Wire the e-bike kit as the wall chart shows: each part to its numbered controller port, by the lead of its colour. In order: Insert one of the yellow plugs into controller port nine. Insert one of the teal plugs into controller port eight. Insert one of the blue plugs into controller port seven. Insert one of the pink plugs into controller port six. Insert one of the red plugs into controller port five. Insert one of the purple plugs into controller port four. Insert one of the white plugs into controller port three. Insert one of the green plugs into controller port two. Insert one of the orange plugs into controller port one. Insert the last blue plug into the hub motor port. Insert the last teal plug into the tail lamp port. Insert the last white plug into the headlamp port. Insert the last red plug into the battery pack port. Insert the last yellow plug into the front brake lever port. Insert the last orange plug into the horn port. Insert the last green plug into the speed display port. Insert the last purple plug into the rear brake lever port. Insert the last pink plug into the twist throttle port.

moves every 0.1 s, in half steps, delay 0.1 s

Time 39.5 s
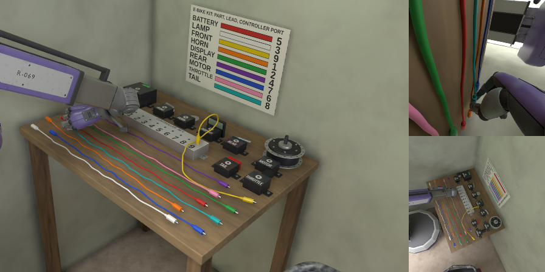C529 R403654543435550557436504423000t516544622i515565622m506537585r492530575l483531566e439615519

R532412491512496464500m501498496r500499496l501500496
R545412489511492451500m501498496r500499496l501499496
R557416487508490442500m500498496r500499496l500499496
R568424486508492437500m500498496r500499496
R577430483506492437500r500499496l500500498
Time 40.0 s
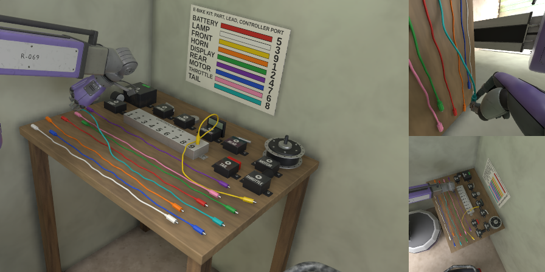C529 R415634541454566559448534421000t516544622i516565623m506537584r492529569l483530560e436586515

R584438481504492436500m500498496r500500496l501501498
R592444481500494435500
R600450482496494436500
R609458480492494434500m501499496r500500497
R616468479489494436500
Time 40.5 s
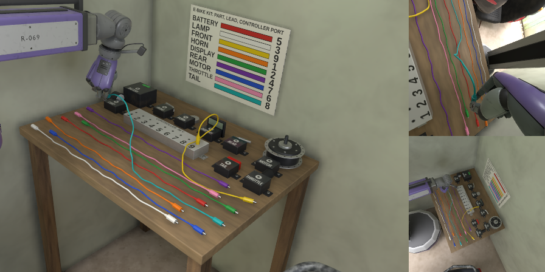C529 R439620537491581557479555419000t516544622i516565623m506536582r492528566l484531557e431563510

R621476478483492436500
R625486477478492438500t501522489m500499496
R629500478471490440500
R629516478465488445500
R624536479460484449500m500499496
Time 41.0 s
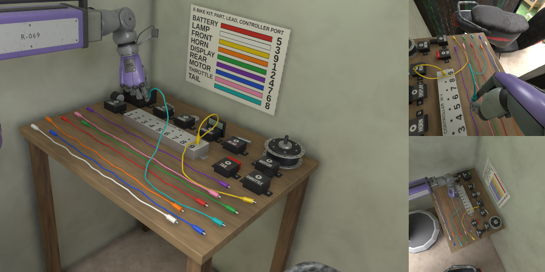C529 R471617531530585543513542410000t516544622i516565623m506536579r492528565l484531557e434561513

R613556482458482455500
R593574484459482464500m500499496
R566584490465486478500
R540580494474492490500t502521489m501499497
R520568496484498499500
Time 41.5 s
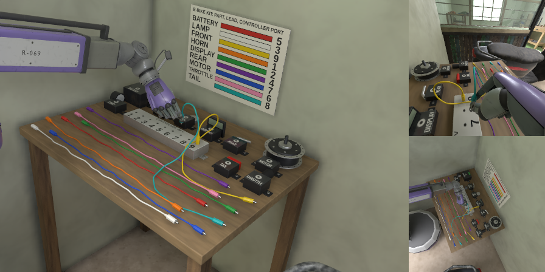C529 R496633527550584522534505406000t516544622i516565623m506535575r492528565l484531557e443583521

R509546497
Rm500498498
hold
hold
Rm500499497
